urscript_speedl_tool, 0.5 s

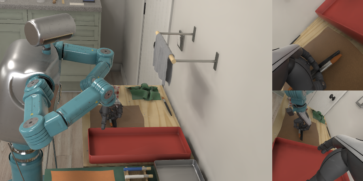R -43 847 1342, 0 100 0, 45 1 89, 96, tips 15 -12 123, 21 106 124, 4 106 125. L -52 1007 1599, 0 100 0, -98 0 -21, 1, tips 18 -35 106, 19 -56 108, 7 -45 62. Base. Camera 1019, 3 46 89, 100 -8 0

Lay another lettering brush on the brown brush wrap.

speedl(in_tool([0.000, 0.000, 0.000, 0.00, 0.00, 0.00]), a=5) # right
rq_move(0) # right
set_thumb([0.000, 0.000, 0.000]) # right
set_index([0.000, 0.000, 0.000]) # right
set_middle([0.000, 0.000, 0.000]) # right
speedl(in_tool([0.000, 0.000, 0.000, 0.00, 0.00, 0.00]), a=5) # left
rq_move(243) # left
set_thumb([-0.001, 0.010, 0.003]) # left
set_index([-0.002, -0.013, 0.004]) # left
set_middle([0.000, 0.000, 0.000]) # left
set_base([0.000, 0.000, 0.000])
